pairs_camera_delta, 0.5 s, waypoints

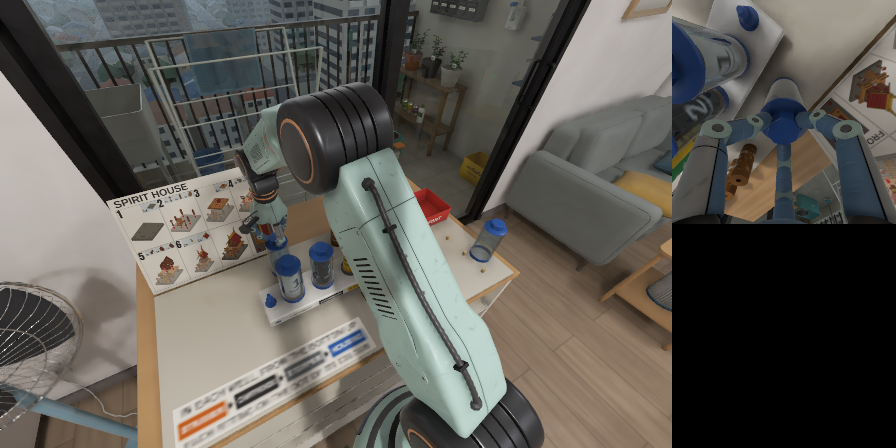R -175 37 784, 0 70 71, -55 -59 59, 33, tips 0 -24 146, 21 12 146, -22 12 146. Base. Camera 749, 0 -70 -71

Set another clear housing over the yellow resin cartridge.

position x=+6 y=-52 z=-51 rotation rx=+0.1 ry=-2.5 rz=-2.4 grip=-15 thumb thumb_x=+0 thumb_y=+17 thumb_z=-8 index index_x=-22 index_y=-13 index_z=-13 middle middle_x=+23 middle_y=-13 middle_z=-13 | base forward=+0 left=+0 turn_left=+0.0
